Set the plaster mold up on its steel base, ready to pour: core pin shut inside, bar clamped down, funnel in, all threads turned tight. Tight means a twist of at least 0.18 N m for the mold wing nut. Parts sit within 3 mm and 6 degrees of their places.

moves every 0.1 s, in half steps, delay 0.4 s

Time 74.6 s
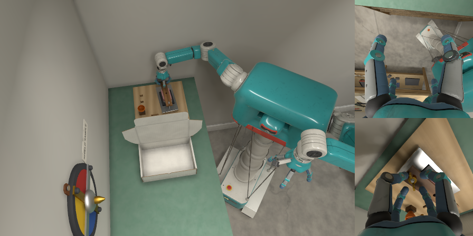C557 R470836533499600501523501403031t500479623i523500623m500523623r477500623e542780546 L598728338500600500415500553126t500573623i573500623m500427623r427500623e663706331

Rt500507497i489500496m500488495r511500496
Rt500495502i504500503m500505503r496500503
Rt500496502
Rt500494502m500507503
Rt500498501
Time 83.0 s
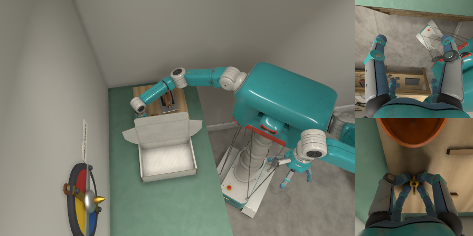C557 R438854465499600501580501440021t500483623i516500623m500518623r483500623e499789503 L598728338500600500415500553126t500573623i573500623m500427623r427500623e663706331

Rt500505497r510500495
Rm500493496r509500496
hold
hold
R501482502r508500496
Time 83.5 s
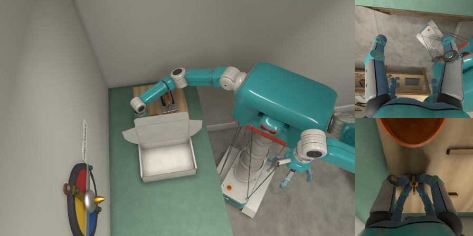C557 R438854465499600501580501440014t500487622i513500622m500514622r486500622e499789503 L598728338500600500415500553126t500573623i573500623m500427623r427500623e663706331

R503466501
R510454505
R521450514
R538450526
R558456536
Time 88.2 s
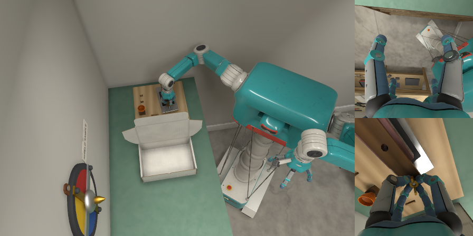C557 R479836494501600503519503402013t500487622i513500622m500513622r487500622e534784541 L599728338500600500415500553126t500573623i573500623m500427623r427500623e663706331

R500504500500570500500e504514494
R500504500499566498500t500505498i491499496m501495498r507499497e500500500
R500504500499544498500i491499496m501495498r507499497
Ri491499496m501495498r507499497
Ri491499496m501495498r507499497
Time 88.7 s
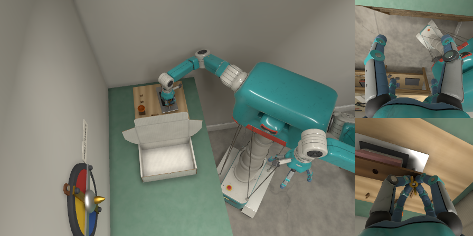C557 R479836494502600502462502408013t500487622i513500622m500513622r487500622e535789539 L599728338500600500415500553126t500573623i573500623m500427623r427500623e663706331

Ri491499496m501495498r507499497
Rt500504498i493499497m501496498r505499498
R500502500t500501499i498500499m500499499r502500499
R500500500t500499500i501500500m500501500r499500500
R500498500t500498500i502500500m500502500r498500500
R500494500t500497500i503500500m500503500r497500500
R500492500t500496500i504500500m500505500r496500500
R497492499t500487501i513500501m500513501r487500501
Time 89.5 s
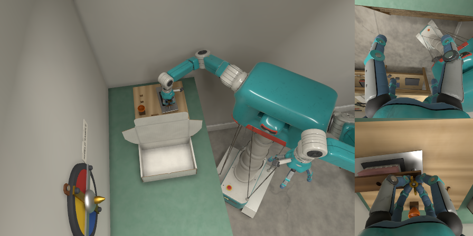C557 R479836494502600501440502420015t500485622i514500623m500514622r486500622e535789539 L598728338500600500415500553126t500573623i573500623m500427623r427500623e663706331

R497492497501500502500t500481501i520500501m500520501r480500501
R496492495m500517501
R496494493t500490500
R496496493m500505500
R496496493499500503500
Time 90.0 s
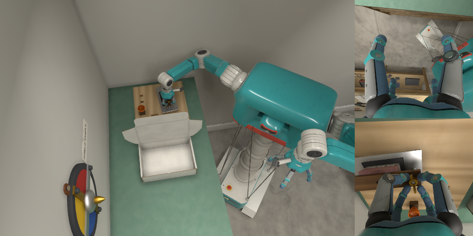C557 R479835494502600501440502420039t500473623i525500623m500525623r475500623e534788539 L598728338500600500415500553126t500573623i573500623m500427623r427500623e663706331

R496498495r499500500
R496498495r499500500
R496498495
R496498495
R500498494501500502500
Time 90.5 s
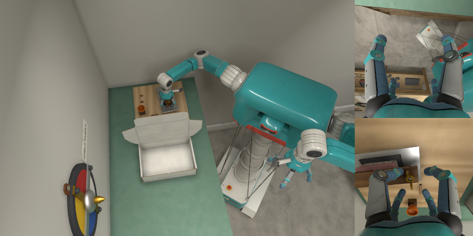C557 R478834492501600501440501420060t500463623i536500623m500536623r464500623e533788538 L598728338500600500415500553126t500573623i573500623m500427623r427500623e663706331

R510498484501494502500
R517498474500488500500
R510498465498486501500
R501498464498486501500
R488498468500484500500t500502500
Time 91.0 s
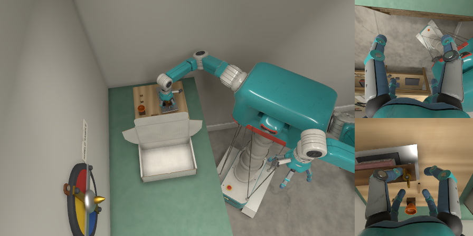C557 R478834489500600501441501419060t500463623i536500623m500536623r463500623e532789537 L598728338500600500415500553126t500573623i573500623m500427623r427500623e663706331

R477498476500484500500t500503499
R472498490500486500500t500504499
R472498503500486500500
R476498516500486500500t500504500
R483498526500486500500
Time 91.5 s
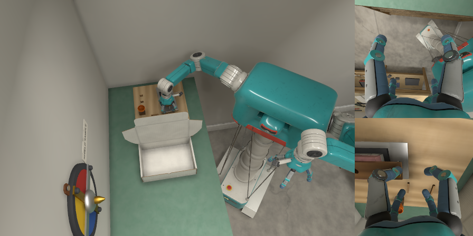C557 R476834481500600501454501411062t500461623i536500623m500536623r463500623e526789534 L598728338500600500415500553126t500573623i573500623m500427623r427500623e663706331

R498498532500484500500t500501500
R511500534500484500500t500499500
R523500530500486500500t500497500
R532498521500486500500t500496501
R539498508500484500500t500495501
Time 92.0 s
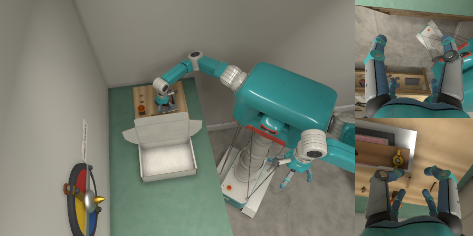C557 R471834485500600501465501406056t500467623i536500623m500536623r463500623e525786535 L598728338500600500415500553126t500573623i573500623m500427623r427500623e663706331

R541498495498486501500t500495501
R534500482500486500500
R527498472500486500500t500497500
R514498466499486498500
R501498466499486498500t500501500
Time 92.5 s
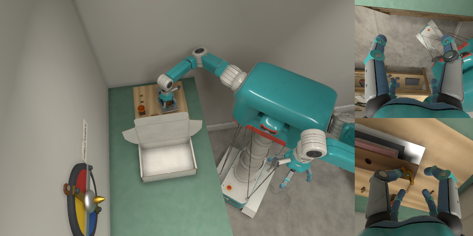C557 R479835489499600501479501402059t500464623i536500623m500536623r463500623e532785540 L598728338500600500415500553126t500573623i573500623m500427623r427500623e663706331

R488498470500486500500t500503500
R478498478498486501500t500505500
R472498490498484501500t500506499
R472498503500484500500t500506499
R476498518500486500500t500504499
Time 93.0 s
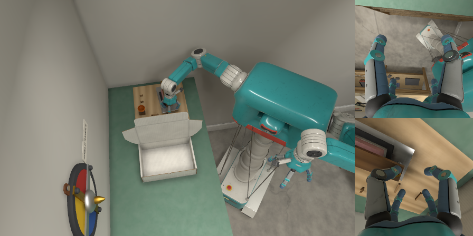C557 R482835481500600501492501400065t500458624i536500623m500536623r463500623e528785537 L598728338500600500415500553126t500573623i573500623m500427623r427500623e663706331

R484498528500486500500
R497500535500484500500
R508500537500484500500t500498501
R523498532500486500500t500497501
R533498523500486500500t500495501
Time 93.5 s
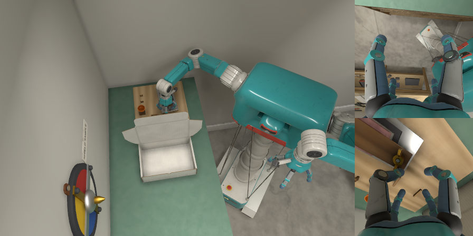C557 R476835483500600501506501400056t500467622i536500623m500536623r463500623e525783536 L598728338500600500415500553126t500573623i573500623m500427623r427500623e663706331

R537498511500486500500t500495501
R539498502500486500500t500495501
R527498498
hold
hold
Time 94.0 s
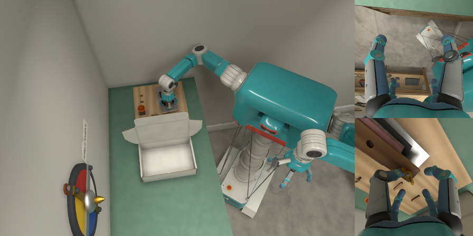C557 R482835489500600501521501402060t500463623i536500623m500536623r463500623e532780541 L598728338500600500415500553126t500573623i573500623m500427623r427500623e663706331

Rt500502499
R504498499500498500500
R511498488500494500500t500503499
R518498477500488500500
R513498470500486500500t500504500
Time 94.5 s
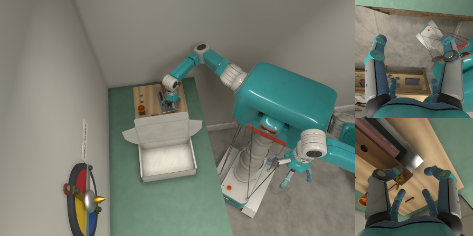C557 R485835489500600501524501403062t500461624i536500623m500536623r463500623e534780542 L598728338500600500415500553126t500573623i573500623m500427623r427500623e663706331

R502498468500486500500
R489498472498486501500t500505499
R479498480498484501500
R472498492500484500500t500504499
R470498506500486500500
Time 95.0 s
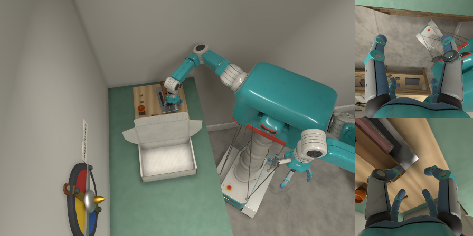C557 R487835483500600501533501406062t500461623i536500623m500536623r463500623e531780541 L598728338500600500415500553126t500573623i573500623m500427623r427500623e663706331

R475498519500486500500
R482498529500484500500t500498501
R497498535500484500500t500497501
R509498539500486500500t500495501
R520500536500486500500t500495501
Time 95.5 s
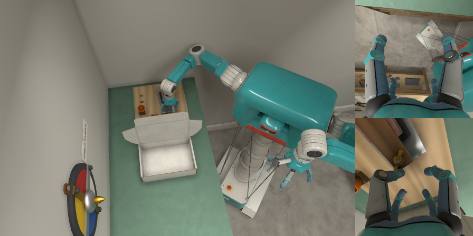C557 R481835482500600501546501411055t500468622i536500623m500536623r463500623e527779539 L598728338500600500415500553126t500573623i573500623m500427623r427500623e663706331

R530498526500486500500t500494501
R538498515500486500500e535500516
R540498501500486500500e532518508
R536500488500486500500e523530499
R526500477499486498500e507524496
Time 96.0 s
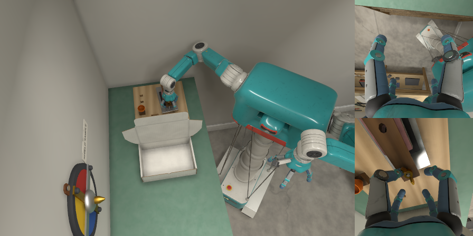C557 R484835491500600501559501419061t500462623i536500623m500536623r463500623e533776543 L598728338500600500415500553126t500573623i573500623m500427623r427500623e663706331

R513498470499486498500t500503500
R503498470500486500500t500504500
R489498474500484500500t500505499
R477498480500484500500t500505499
R470498493498486501500t500504499
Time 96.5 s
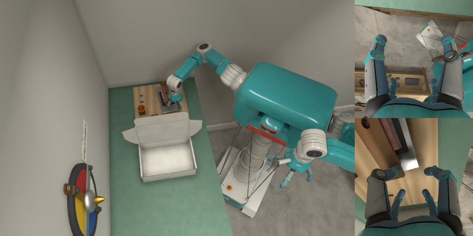C557 R491835486500600501569501428064t500459624i536500623m500536623r463500623e537780543 L598728338500600500415500553126t500573623i573500623m500427623r427500623e663706331

R468498506498486501500
R473498519500484500500
R480498530500484500500
R493498538500486500500t500497501
R502498539500484500500t500496501
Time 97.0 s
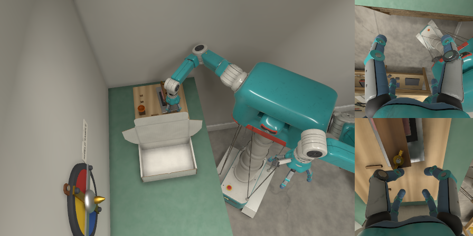C557 R485835484500600500579500438056t500467622i536500623m500536623r463500623e531780541 L598728338500600500415500553126t500573623i573500623m500427623r427500623e663706331

R501500529500478500500t500495501
R495500516500474500500t500503501i495500500m500496500r504500500
R492498509500470500500t500512500i487500500m500488500r512500500
R490498508500470500500r512500500
R489498506500476500500t500513500i487500500m500488500r512500500
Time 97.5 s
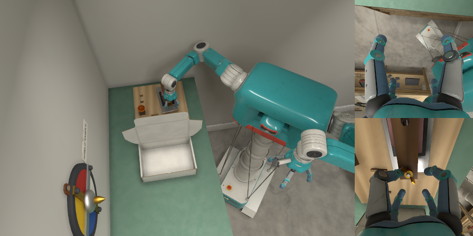C557 R483835492500600500587500451058t500465623i536500623m500536623r463500623e534776544 L598728338500600500415500553126t500573623i573500623m500427623r427500623e663706331

R491498505500482500500t500505500i494500500m500495500r506500500
R494498506500490500500t500505500i494500500m500495500r505500500
R496498506t500502499i497500499m500498499r502500499
R497498503t500507497i491500496m500492497r508500497
Rt500501500i499500500m500497500r503500500
